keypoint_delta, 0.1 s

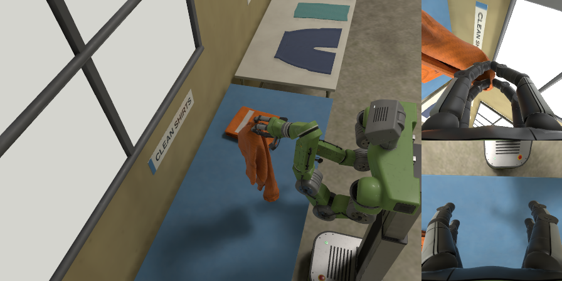R 302 1692 1155, 0 100 0, -31 0 -95, 126, tips 18 -74 147, 18 74 147, -18 74 147, -18 -74 147. L 42 1093 987, -72 40 57, -50 -86 -4, 0, tips 18 3 146, 18 -6 148, -18 -7 145, -18 7 146. Base. Camera 2710, -10 76 64, 99 13 0

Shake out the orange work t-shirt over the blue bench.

R500500500 L503461499496488501495488502t500467475i500549458m500543466r500457465 B500500500
